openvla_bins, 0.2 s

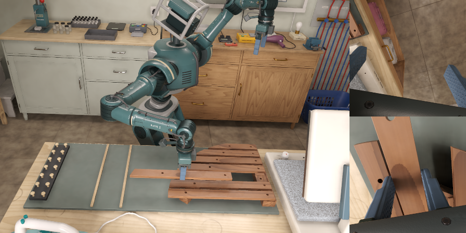R 30 223 1207, -6 83 55, -1 -55 84, 38. L 403 -324 1447, -5 84 55, 48 -46 75, 110. Base. Camera 952, 5 -83 -55

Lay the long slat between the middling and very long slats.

164 126 139 128 128 128 81 128 128 128 128 128 128 255 128 128 128
